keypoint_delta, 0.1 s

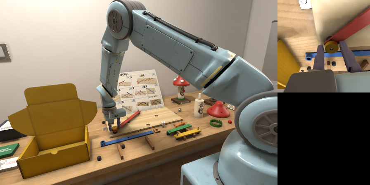R -155 359 601, -1 100 0, 88 1 47, 33. Base. Camera 403, -1 29 96, 100 5 0

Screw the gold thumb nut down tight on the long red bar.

R505500494519500481483500520
